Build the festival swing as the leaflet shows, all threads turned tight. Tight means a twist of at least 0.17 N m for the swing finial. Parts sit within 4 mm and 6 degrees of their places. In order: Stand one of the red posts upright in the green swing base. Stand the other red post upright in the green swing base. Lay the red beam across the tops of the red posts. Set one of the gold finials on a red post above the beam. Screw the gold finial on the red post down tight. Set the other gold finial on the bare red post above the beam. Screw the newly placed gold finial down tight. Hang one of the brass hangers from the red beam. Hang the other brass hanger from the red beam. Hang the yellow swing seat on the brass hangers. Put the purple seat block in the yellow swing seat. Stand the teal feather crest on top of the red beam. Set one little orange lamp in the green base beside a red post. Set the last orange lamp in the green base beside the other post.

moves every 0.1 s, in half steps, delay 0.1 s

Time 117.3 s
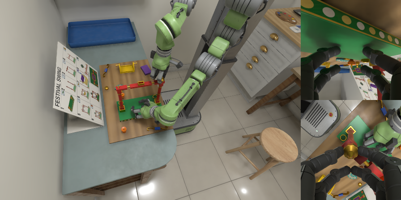C556 R520637377500600501455500410018t519483646i518517647m482507643r482492643e544584449 L496687363447567552430500428035t519526646i518475646m482474646r482526646e576622387

Rt500520492i500472487m500484492r500516492 Lt500500501i500502500
R498498500500502500500t500527486i500462478m500475484r500526484
R500498502500520500500t500527486r500525484
R502500506500540500500t500528486i500461478m500475484r500526484e502506506
R507500510500560500500t500527486 Le500502500
R509500509500574500500r500525484e505502510 Lt500501501
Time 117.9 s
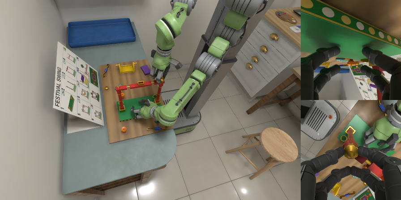C556 R520637378500600501443500418016t519484646i518517647m482504642r482494642e544584449 L496687363446567552431500428035t519525646i518474646m482474646r482526646e576622388

R508500507500582500500e504508508 Li500502501
R510502507500580500500e504506508
R508500505500568500500e504500508
R506500504500550500500e502502504 Lt500501500
R502500502500528500500
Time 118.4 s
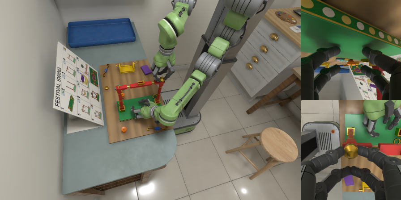C556 R523637380500600501403500474016t519484646i518517647m482504642r482494642e546585452 L496687363446567552431500428035t518526647i518475646m482474646r482526646e576622388

Li500501500
hold
Li500500501
R498500500500502500500
R500500500500516500500
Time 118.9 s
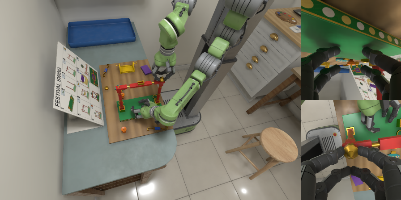C556 R523637380500600501401500487016t518484646i518517647m482504642r482494642e546585452 L496687363446567552431500428035t518526647i518475646m482474646r482526646e576622388

R504500502498530500500 Lt501501500
R504500502498536500500
R504500500500534498500e500504500 Li500500501e502502502
R502498500500522498500 Lt501501500
R500500500500508500500 Li500499501
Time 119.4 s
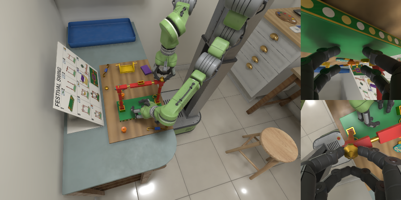C556 R524637380501600500401501513016t518484646i518517647m482504642r482494642e547585452 L496687363446567552430500428035t518526646i518475646m482474646r482526646e576622387

hold
hold
R500500500500516500500 Lt500502501
R502500500500532500500e502502500 Le502502502
R504500500500536500500 Li500499502
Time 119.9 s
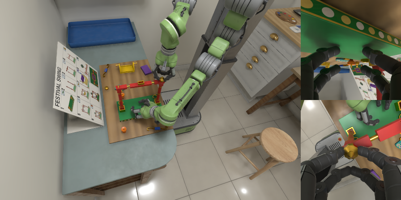C556 R525637379500600500402500522016t518484646i518517647m482504642r482494642e547585452 L496687363446567552430500428035t519526646i518474646m482474646r482526646e576622387

R504500500500534500500e502504498 Le502500502
R502500500500522500500
hold
hold
R500500500500518500500 Lt500501500
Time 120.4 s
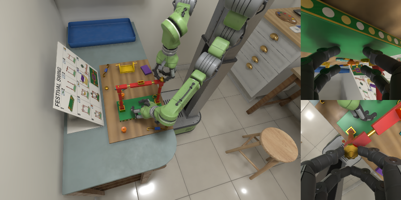C556 R526637379500600500409500541016t518484646i518517647m482504642r482494642e547585452 L496687363447567552430500428036t518527647i518475647m482474646r482526646e576622387

R502500498500532500500 Li500498501
R504500498500536500500
R504500498500536498500e500500498 Le502502502
R502500498500524498500
Lt501500500i500498501
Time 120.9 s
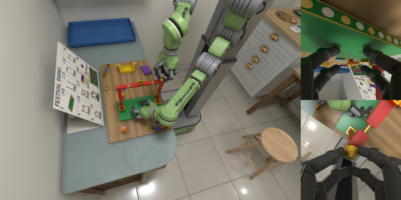C556 R527637378501600500423500564016t518484646i518517647m482504642r482494642e547584452 L496687363447567552430500428036t518527647i518474647m482474646r482526646e576622387

hold
hold
R498500502500492500500
R496502504500484500500
R496504504500480500500
R496504504500482500500 Lt500500501
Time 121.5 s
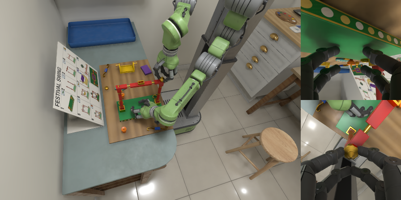C556 R526637379501600500420500559016t518484646i518517647m482504642r482494642e547585452 L496687363446567552430500428036t519526647i518474646m482474646r482526646e576621387

R498502502500490500500
R498502500500496500500
hold
hold
Rt500521490i500469485m500481489r500520489 Lt500500499
Rt500507497i500489496m500493497r500507497
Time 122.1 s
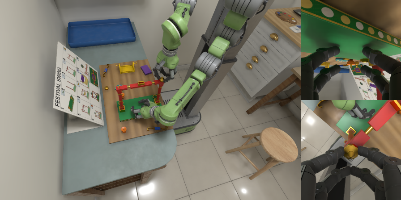C556 R526637379500600500414500552017t519484646i518517647m482505643r482494643e547585452 L496687363446567552430500428036t518526647i518474646m482474646r482526646e576622387

Rt500499500i500500501m500501500r500499500
Rt500499500i500501500 Li500498502
Rt500499500i500502500m500501500r500499500
Rt500499500i500503500m500502500r500498500
Rt500495500i500506500m500508501r500492501
R500502502t500492499i500509500m500514502r500487502
Rt500495500i500510501m500514503r500487503
Ri500509500m500510502r500491502
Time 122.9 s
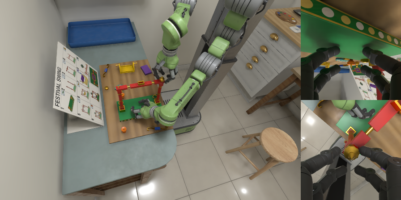C556 R526637379500600500414500552031t519475646i518522646m482516644r482483645e547585452 L496687363447567552430500428036t518526646i518474647m482474646r482526646e576621387

Rt500501500m500506501r500495501
Ri500505501m500503501r500497501
Rm500502501
Li500497501
Ri500501501
Rt500501500i500500501m500499500r500501500
Ri500499500m500498499r500503499 Li500497502
Rt500505499i500493499m500492498r500509498
R498498506t500509498i500487497m500486496r500513496 Lt500500501
